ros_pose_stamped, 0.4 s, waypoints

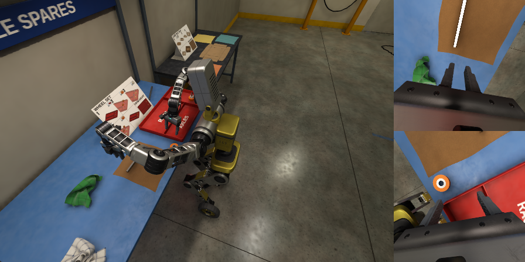R 292 60 106, 7 23 -97, 96 -26 0, 81. L 419 405 203, 0 0 -100, -100 0 0, 25. Base. Camera -159 777 1005, 24 -63 -74, -94 -35 0
right_pose: {position: {x: 0.2922, y: 0.0603, z: 0.1062}, orientation: {x: -0.789, y: -0.602, z: -0.099, w: 0.073}}
right_gripper: {position: 0.0808}
left_pose: {position: {x: 0.4192, y: 0.4046, z: 0.2028}, orientation: {x: 0.708, y: -0.706, z: 0.000, w: 0.002}}
left_gripper: {position: 0.0245}
base: {forward: 0.0000, left: 0.0000, turn_left: 0.000}

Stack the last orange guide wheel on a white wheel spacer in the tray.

right_pose: {position: {x: 0.2562, y: 0.1167, z: 0.0714}, orientation: {x: -0.757, y: -0.641, z: -0.097, w: 0.082}}
left_pose: {position: {x: 0.4192, y: 0.4047, z: 0.2025}, orientation: {x: 0.708, y: -0.706, z: 0.000, w: 0.002}}
